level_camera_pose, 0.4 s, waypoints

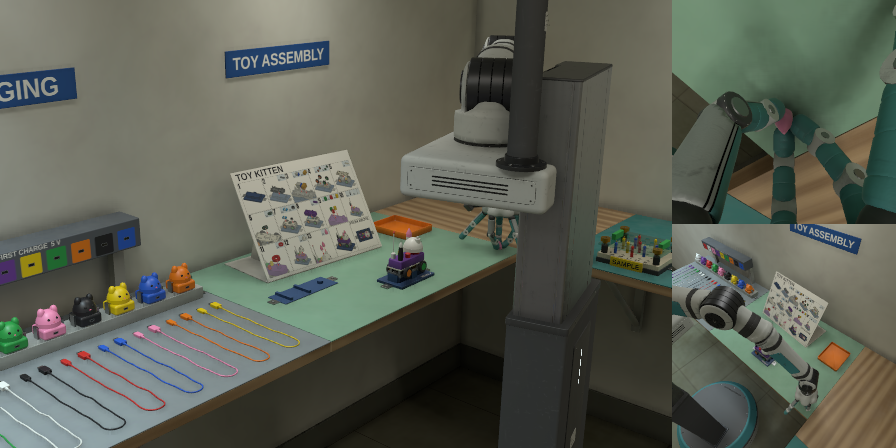R 469 789 2292, 0 100 0, 69 0 73, 10, tips 0 -13 147, 105 -34 136, 8 10 147, -8 11 146, -100 -33 140. Base. Camera 811, 0 30 95, 100 0 0
R617697823500600500569500573010t500500500i500500500m500500500r500500500l500500500 B500500500

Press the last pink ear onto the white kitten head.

R610681815500600500573500568000t500506497i494502504m496494496r503495498l499500499
